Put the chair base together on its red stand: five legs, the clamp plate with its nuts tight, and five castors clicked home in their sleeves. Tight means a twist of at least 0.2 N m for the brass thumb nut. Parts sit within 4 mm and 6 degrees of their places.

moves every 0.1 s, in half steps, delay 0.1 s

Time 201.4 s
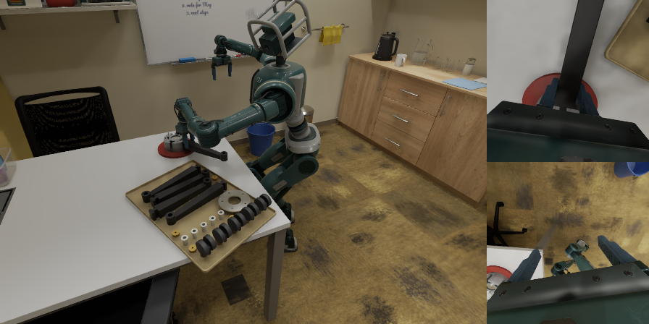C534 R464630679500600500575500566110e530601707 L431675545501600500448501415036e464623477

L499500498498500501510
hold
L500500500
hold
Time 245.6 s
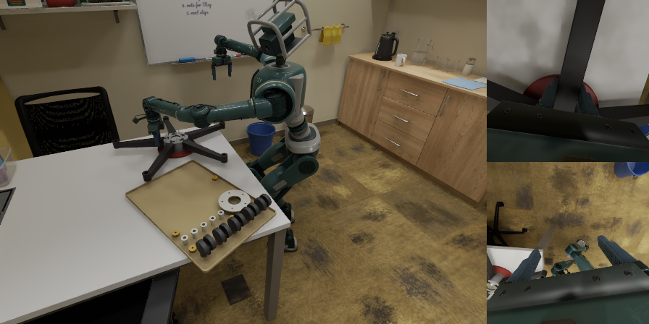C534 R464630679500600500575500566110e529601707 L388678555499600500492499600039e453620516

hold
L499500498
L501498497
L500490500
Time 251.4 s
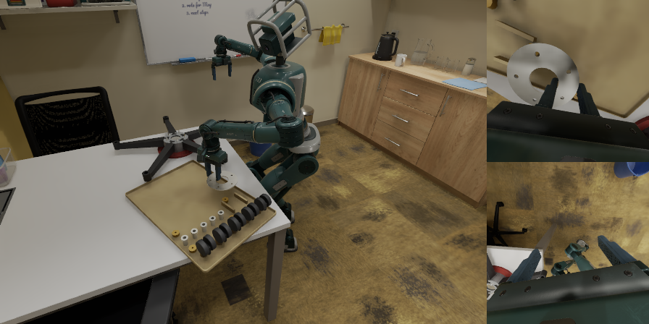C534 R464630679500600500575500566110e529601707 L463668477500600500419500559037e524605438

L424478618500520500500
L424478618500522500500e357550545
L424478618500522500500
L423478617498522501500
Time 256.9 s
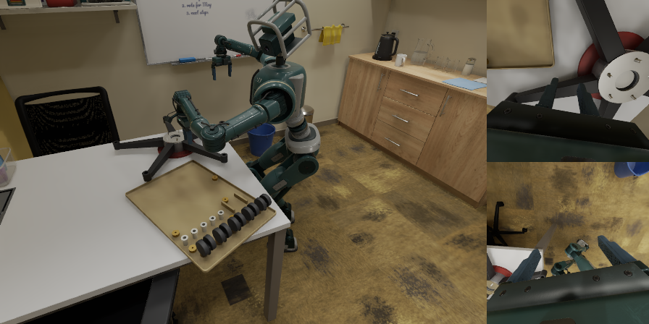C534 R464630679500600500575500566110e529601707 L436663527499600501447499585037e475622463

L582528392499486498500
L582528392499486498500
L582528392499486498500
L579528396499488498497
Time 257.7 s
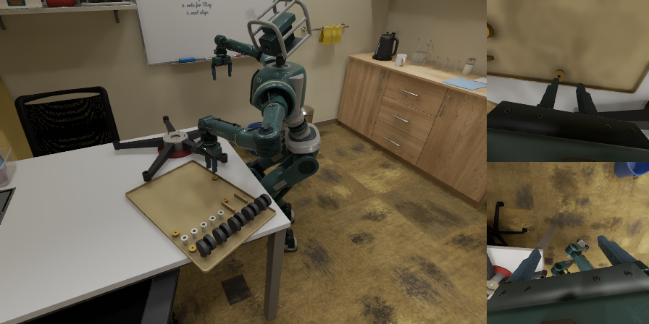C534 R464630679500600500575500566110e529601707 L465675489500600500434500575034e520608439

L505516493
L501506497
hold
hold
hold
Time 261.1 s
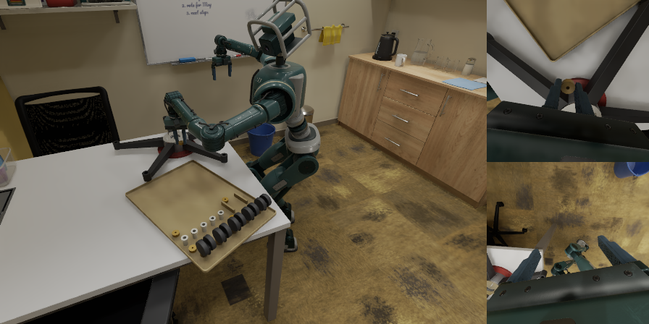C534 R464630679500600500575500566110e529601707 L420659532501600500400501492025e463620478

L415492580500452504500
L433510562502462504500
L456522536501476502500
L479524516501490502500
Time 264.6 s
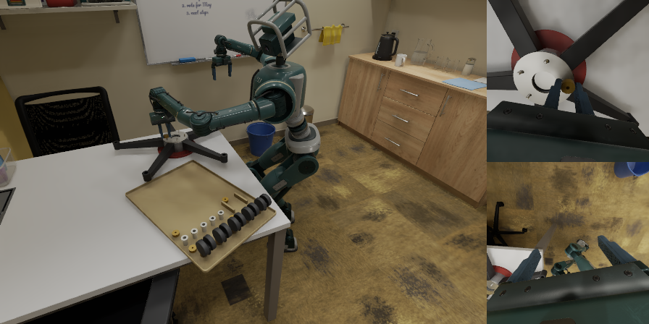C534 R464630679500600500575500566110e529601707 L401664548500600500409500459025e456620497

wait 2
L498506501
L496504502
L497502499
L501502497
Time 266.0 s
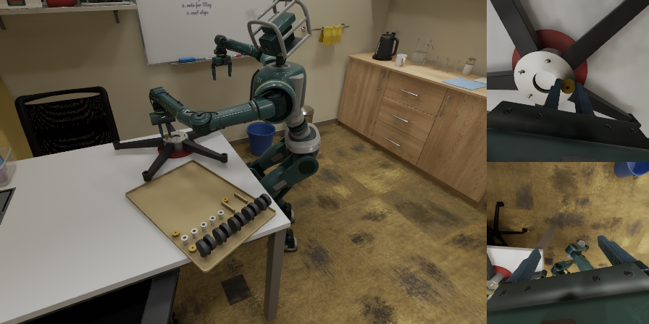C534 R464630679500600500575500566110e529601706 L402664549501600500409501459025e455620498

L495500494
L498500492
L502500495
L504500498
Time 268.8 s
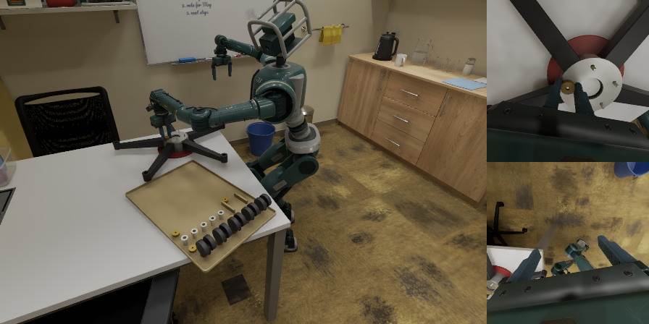C534 R464630679500600500575500566110e529601706 L402667549500600500586500552025e455616496

L495504498500626500500e500494500
L495504498501624502500
L495504498501626502500
L495504498501626502500e499492498
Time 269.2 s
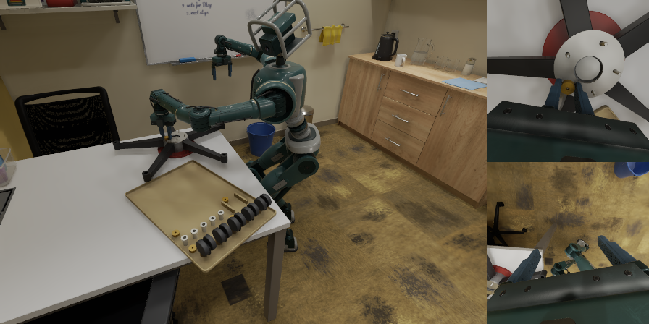C534 R464630679500600500575500566110e529601706 L402667549501600500594499465025e455615496

L495504498501626502500
L495504498501626502500
L494504497501626502500
L494504497501626502500e499492498
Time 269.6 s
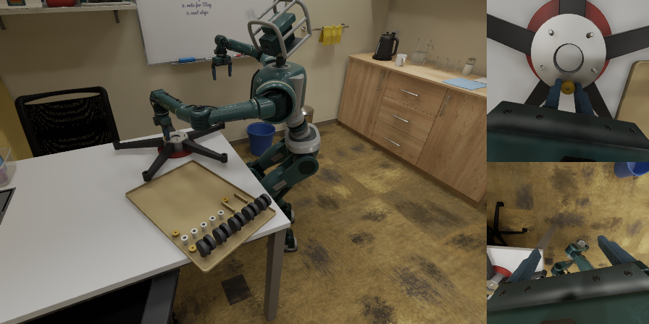C534 R464630679500600500575500566110e529601706 L402667549501600500531499405025e455614496

L492504497501608502510
L493500499501526502508
L496498500501436502500
L500494500501386502500
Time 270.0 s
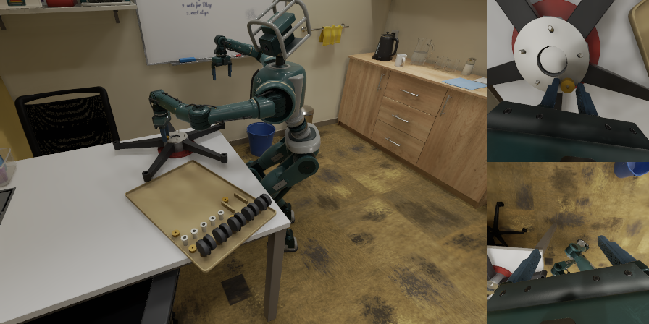C534 R464630679500600500575500566110e529601707 L401667549500600500509500400033e455614496

L500498500500376500500
L500500500500376500500e500500500
L501500502500374500500
L500500500500374500500
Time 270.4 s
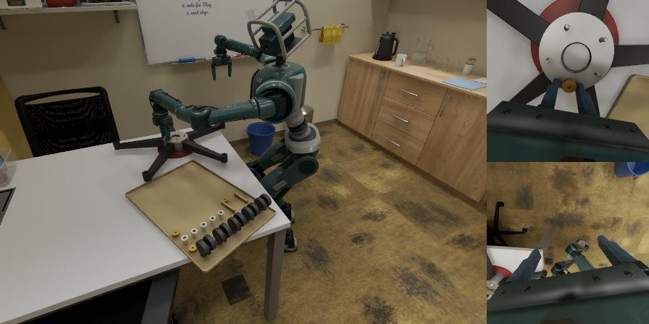C534 R464630679500600500575500566110e529601707 L401666549500600500589500455033e455614496

L500502500500376500500
L500500500500376500500e498498501
L500500500500376500500
L499500498500374500500
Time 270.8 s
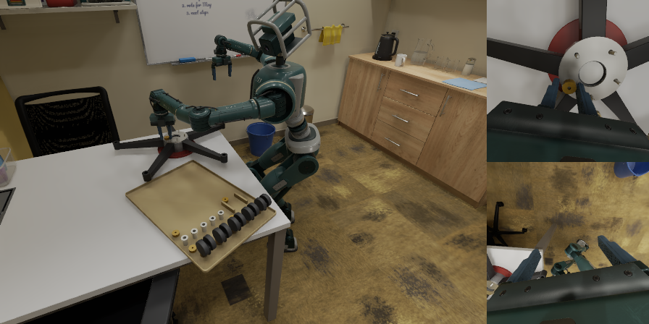C534 R464630679500600500575500566110e529601707 L401667549500600500595500531033e455615496

L500500500500374500500
L500500500500376500500
L501500502500376500500
L500500500500376500500e502502499
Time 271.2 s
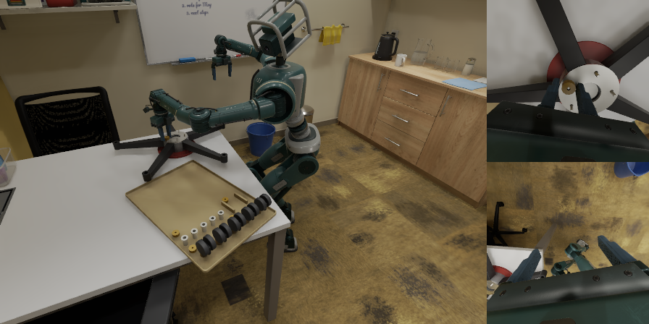C534 R464630679500600500575500566110e529601706 L401667549500600500535500594033e455617496

L500500500500376500500
L500500500500374500500
L500502500500374500500
L500500500500376500500e502504499
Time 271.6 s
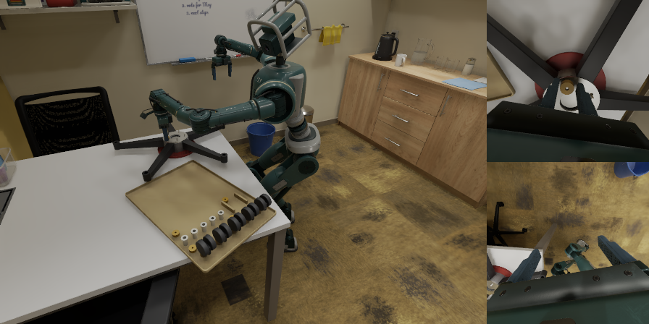C534 R464630679500600500575500566110e529601707 L401667549500600500449500586033e455618497

L500500500500376500500
L500500500501376502500
L500502500500376500500
L500500500500376500500e501508502
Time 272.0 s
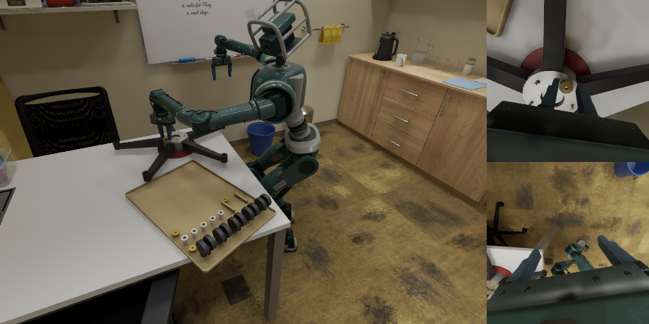C534 R464630679500600500575500566110e529601707 L401667549500600500401500514033e456620497

L500500500500392500487
L502500499500474500500
L497500499501564502500
L495500498501614502500e498486496
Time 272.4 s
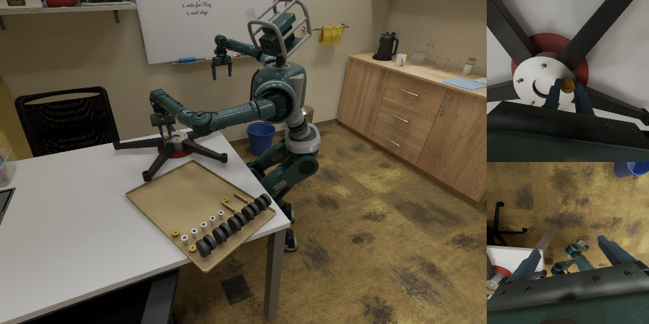C534 R464630679500600500575500566110e529601707 L402667549501600500400501491025e456621497

L495500498501626502500
L495500498501628502494
L495500498501628502500
L495500498499626503500e497488499
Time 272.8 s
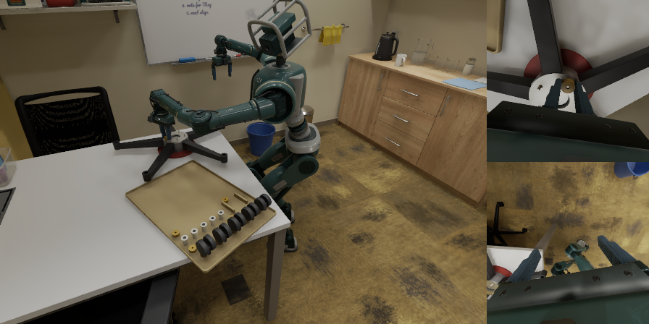C534 R464630679500600500575500566110e529601707 L402667549501600500431501572025e456619497

L495500498501626502500
L495500498501628502500
L493500499501628502500
L495500498501626502500e499490498
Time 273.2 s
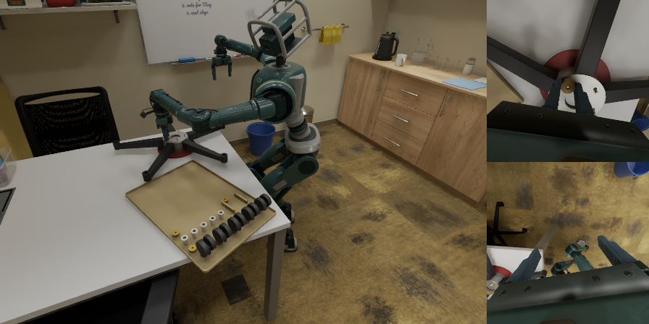C534 R464630679500600500575500566110e529601707 L402667549501600500513500599025e455617496

L496500500501626502500
L496500497499626503500
L496500497501628502500e497490499
L496500497501628502500
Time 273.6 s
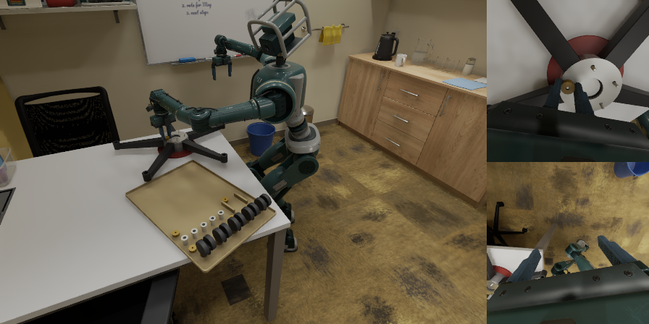C534 R464630679500600500575500566110e529601707 L402667549501600500585499552024e455616496

L496500497501628502500
L495500496499626503500
L494500497499626503500e498492501
L494500497499626503500
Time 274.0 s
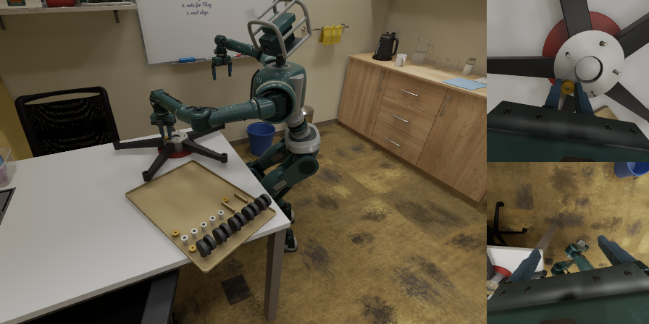C534 R464630679500600500575500566110e529601707 L402667549501600500594499466024e455615496

L494500497499626503500
L494500497501628502500e499492498
L492500497501628502500
L492500497499626503500
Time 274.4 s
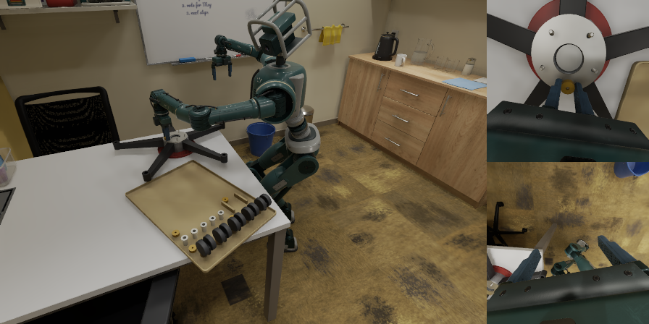C534 R464630679500600500575500566110e529601707 L402667549501600500532500405024e455614496

L492500497500618504500
L492500497502578504500
L493500499501532502500
hold
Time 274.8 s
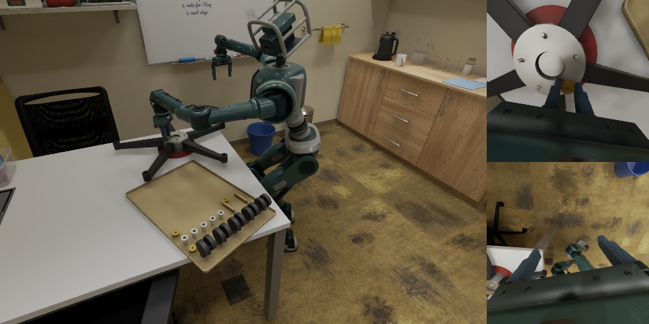C534 R464630679500600500575500566110e529601706 L402667549501600500476500403024e455614496

hold
L500500500500500500500
hold
hold
hold
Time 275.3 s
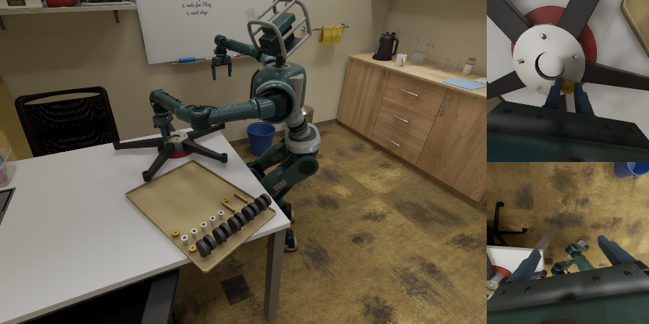C534 R464630679500600500575500566110e529601707 L402667549501600500477500403024e455614496

L496500500499452503510
L493500499499402503509
L496500500501378502500
L498500501500376500500e499500503
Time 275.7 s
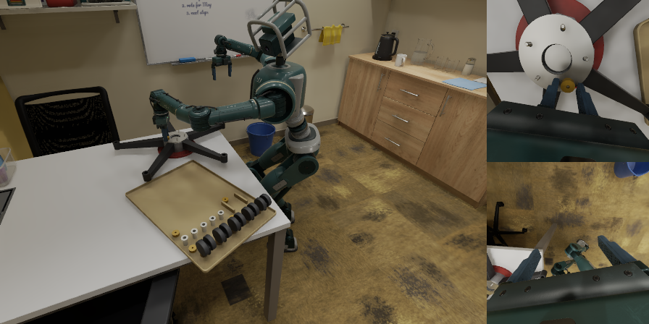C534 R464630679500600500575500566110e529601706 L401667549500600500531500405033e455615496

L500500500500376500500
L498498501500376500500
L500500500500376500500
L500500500500376500500
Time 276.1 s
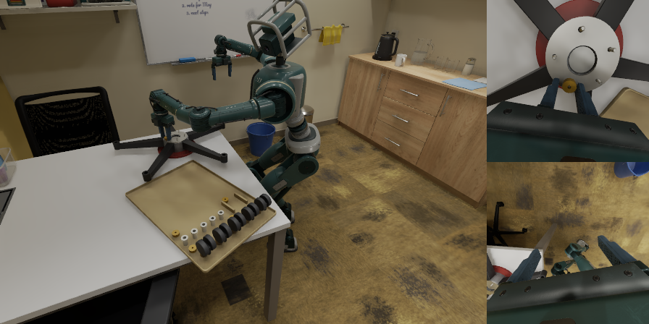C534 R464630679500600500575500566110e529601707 L401667549500600500594500465033e455616496

L502500499500376500500e500504500
L500500500500374500500
L500500500500374500500
L500502500500376500500e499504503
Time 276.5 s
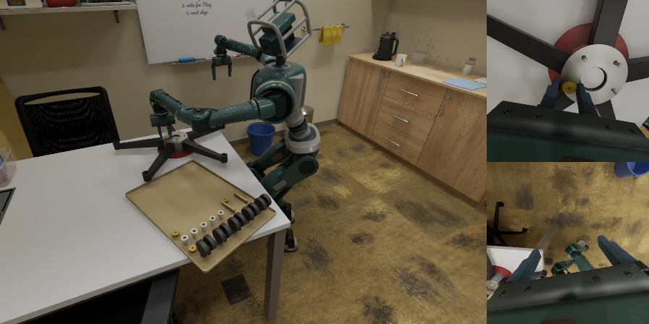C534 R464630679500600500575500566110e529601707 L401667549500600500586500552033e455617496

L500500500500376500500
L500500500500376500500
L500500500500376500500
L500500500500376500500e502502499
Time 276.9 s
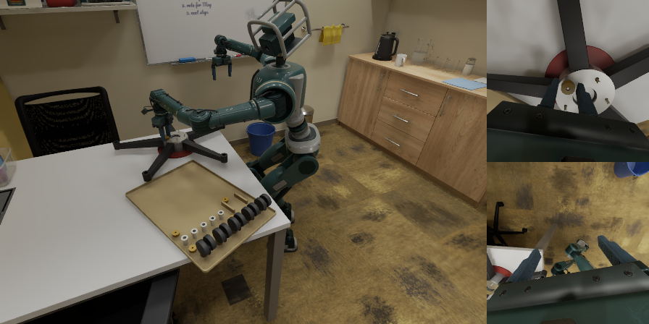C534 R464630679500600500575500566110e529601707 L401667549500600500513500599033e455619497

L500500500501376502500
L500500500501376502500
L500502500502374499500
L500500500502376499500
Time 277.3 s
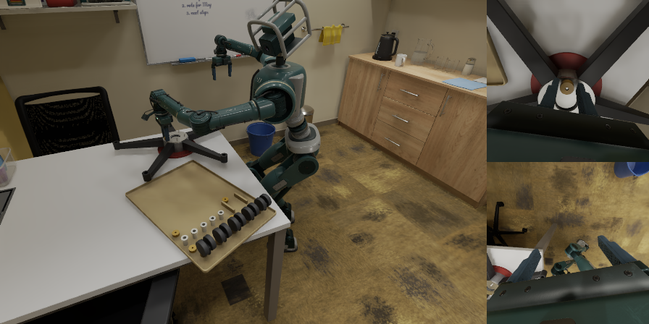C534 R464630679500600500575500566110e529601707 L401667549500600500431500572033e456620497

L500500500500376500500
L500500500500376500500e502504499
L501500502500376500500
L500500500500392500486
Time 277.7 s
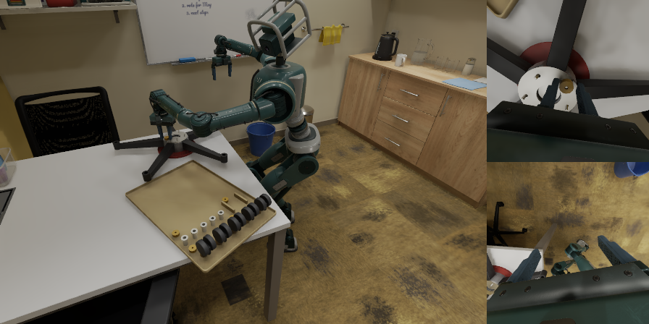C534 R464630679500600500575500566110e529601706 L401667549500600500402500481033e456622497

L501500502500474500500
L500500500500564500500
L495500498500614500500
L495500498500626500500e500484496
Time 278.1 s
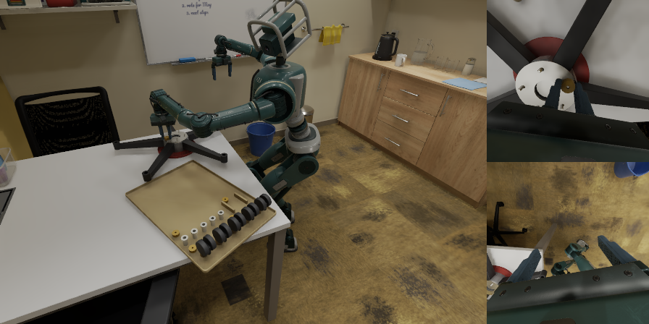C534 R464630679500600500575500566110e529601707 L402667549501600500401501512025e456622498

L495500498501628502500
L495500498501628502500
L495500498501628502500
L495500498501626502500e498486496
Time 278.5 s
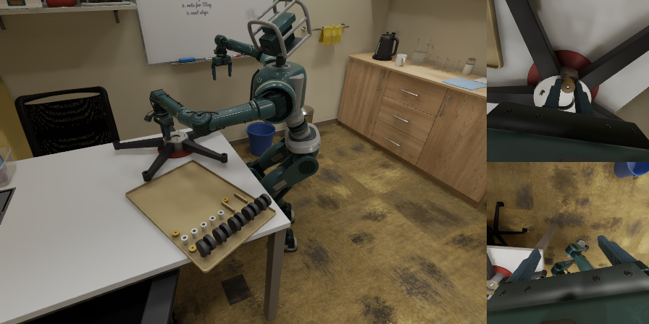C534 R464630679500600500575500566110e529601707 L402667549501600500448501586024e456620497

L493500499501626502500
L493500499501628502500
L493500499501628502500
L493500499501628502500e500488496
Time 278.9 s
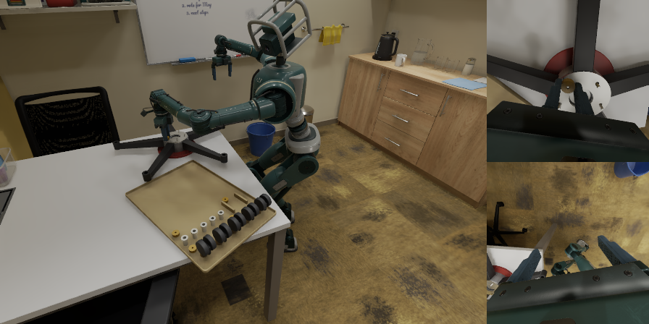C534 R464630679500600500575500566110e529601707 L402667549501600499535500594024e455618497

L493500499501626502500
L493500499503626501500
L494500501503626501500
L494500501501626502500e501492497
